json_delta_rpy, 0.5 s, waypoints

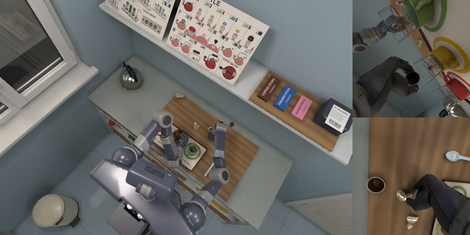R 664 -21 860, 35 61 -71, -35 -61 -71, 0, tips 15 35 124, 17 56 125, 7 43 70, -10 40 61, -21 40 55. L 466 143 961, 47 86 -21, -85 50 15, 31, tips 15 -21 125, 24 -67 126, 5 -67 126, -10 -42 56, -22 -41 51. Base. Camera -9 -112 2347, 36 22 -91, 61 -79 5

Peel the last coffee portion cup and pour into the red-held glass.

{"right": {"position": {"x": -13.9, "y": -24.3, "z": 30.1}, "rotation": {"roll": 1.5, "pitch": -0.8, "yaw": 0.5}, "grip": 0.14, "thumb": {"thumb_x": -0.2, "thumb_y": -8.9, "thumb_z": 0.5}, "index": {"index_x": -1.4, "index_y": 10.3, "index_z": 0.3}, "middle": {"middle_x": 0.0, "middle_y": 0.0, "middle_z": 3.6}, "ring": {"ring_x": 0.0, "ring_y": 0.0, "ring_z": 4.3}, "little": {"little_x": 0.0, "little_y": -0.2, "little_z": 3.0}}, "left": {"position": {"x": 37.4, "y": 18.0, "z": -9.3}, "rotation": {"roll": -31.6, "pitch": 2.3, "yaw": 10.4}, "grip": 0.17, "thumb": {"thumb_x": 2.1, "thumb_y": -26.1, "thumb_z": -7.0}, "index": {"index_x": -1.4, "index_y": 11.3, "index_z": -3.3}, "middle": {"middle_x": -0.1, "middle_y": 11.7, "middle_z": -4.1}, "ring": {"ring_x": -0.2, "ring_y": -0.3, "ring_z": -0.3}, "little": {"little_x": 0.4, "little_y": 0.0, "little_z": -0.1}}, "base": {"forward": -0.1, "left": 0.0, "turn_left": 0.0}}
